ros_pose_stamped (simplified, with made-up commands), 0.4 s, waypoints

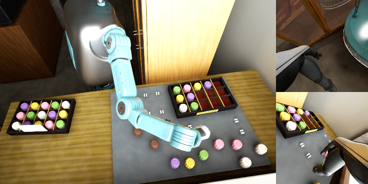R 224 -734 910, 1 1 -100, 100 2 1, 29, tips 15 17 124, 15 77 126, 6 43 74. L 40 350 362, -34 0 -94, -94 0 34, 96, tips 15 12 123, 21 -106 124, 4 -106 125. Base. Camera -64 -896 1642, 20 55 -81, 91 -42 -6
right_pose: {position: {x: 0.2239, y: -0.7338, z: 0.9099}, orientation: {x: -0.699, y: -0.715, z: -0.004, w: 0.000}}
right_gripper: {position: 0.0286}
right_thumb: {thumb_x: 0.0147, thumb_y: 0.0166, thumb_z: 0.1244}
right_index: {index_x: 0.0152, index_y: 0.0771, index_z: 0.1258}
right_middle: {middle_x: 0.0065, middle_y: 0.0434, middle_z: 0.0738}
left_pose: {position: {x: 0.0402, y: 0.3500, z: 0.3621}, orientation: {x: 0.697, y: -0.695, z: -0.123, w: 0.122}}
left_gripper: {position: 0.0960}
left_thumb: {thumb_x: 0.0152, thumb_y: 0.0120, thumb_z: 0.1231}
left_index: {index_x: 0.0212, index_y: -0.1057, index_z: 0.1242}
left_middle: {middle_x: 0.0041, middle_y: -0.1062, middle_z: 0.1253}
base: {forward: 0.0000, left: 0.0000, turn_left: 0.000}

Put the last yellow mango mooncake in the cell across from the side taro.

right_pose: {position: {x: 0.1742, y: -0.7881, z: 0.8891}, orientation: {x: -0.750, y: -0.661, z: 0.000, w: 0.002}}
right_gripper: {position: 0.0284}
right_thumb: {thumb_x: 0.0147, thumb_y: 0.0172, thumb_z: 0.1244}
right_index: {index_x: 0.0152, index_y: 0.0772, index_z: 0.1258}
right_middle: {middle_x: 0.0065, middle_y: 0.0434, middle_z: 0.0740}
left_pose: {position: {x: 0.0402, y: 0.3499, z: 0.3620}, orientation: {x: 0.697, y: -0.695, z: -0.123, w: 0.122}}
base: {forward: -0.0001, left: 0.0002, turn_left: 0.000}
